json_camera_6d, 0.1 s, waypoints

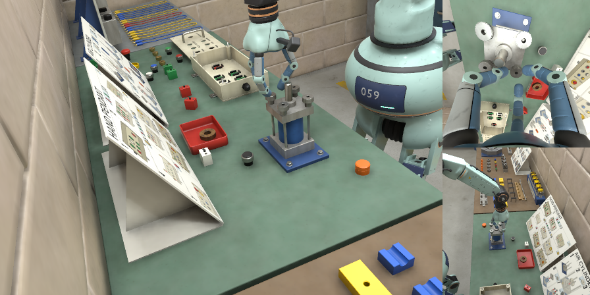R 108 -137 868, 15 82 55, -99 14 6, 31, tips 0 -24 146, 21 8 146, -18 16 146. Base. Camera 546, -15 -82 -55
{"arm": {"position": [0.108, -0.137, 0.868], "rotation": [0.031, 0.551, -0.834, -0.989, 0.140, 0.056], "gripper": 0.031, "thumb": [0.000, -0.024, 0.146], "index": [0.021, 0.008, 0.146], "middle": [-0.018, 0.016, 0.146]}, "base": [0.000, 0.000, 0.000]}

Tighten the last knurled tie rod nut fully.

{"arm": {"position": [0.105, -0.160, 0.851], "rotation": [0.032, 0.552, -0.833, -0.988, 0.141, 0.055], "gripper": 0.034, "thumb": [0.000, -0.025, 0.147], "index": [0.022, 0.012, 0.147], "middle": [-0.022, 0.013, 0.147]}, "base": [0.000, 0.000, 0.000]}
